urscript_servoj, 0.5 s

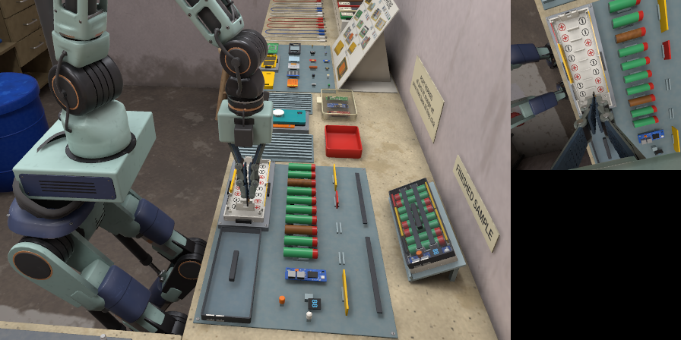R joints 27 10 11 131 -2 40 -102, 362 -92 878, 0 1 -100, 100 -1 0, 2. Torso joints 282. Camera 439 -811 1421, -7 82 -57, 100 8 -1
servoj([0.4628, 0.1730, 0.2004, 2.2793, -0.0435, 0.6906, -1.7883])
rq_move(251)
set_torso([0.282])

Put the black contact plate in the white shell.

servoj([0.4450, 0.1019, 0.2185, 2.4199, -0.0218, 0.6290, -1.7674])
rq_move(255)
